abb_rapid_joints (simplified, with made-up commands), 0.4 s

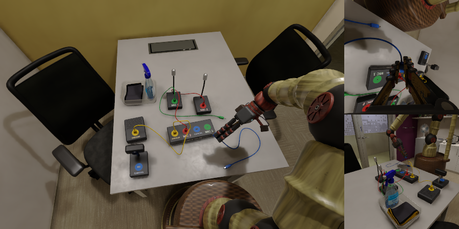R joints 22 -11 53 96 25 76 -70, 363 -9 168, -30 56 -77, -45 62 64, 11. Torso joints 124. Base. Head 3 58. Camera 44 194 851, 53 3 -85, 5 -100 0
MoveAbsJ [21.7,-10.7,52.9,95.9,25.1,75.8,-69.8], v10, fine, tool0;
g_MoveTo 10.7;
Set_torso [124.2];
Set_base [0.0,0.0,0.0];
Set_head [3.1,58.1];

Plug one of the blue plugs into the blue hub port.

MoveAbsJ [22.1,-2.4,50.4,92.8,31.6,81.6,-45.2], v100, fine, tool0;
g_MoveTo 0.0;
Set_base [0.2,-0.1,0.0];
Set_head [2.9,58.1];
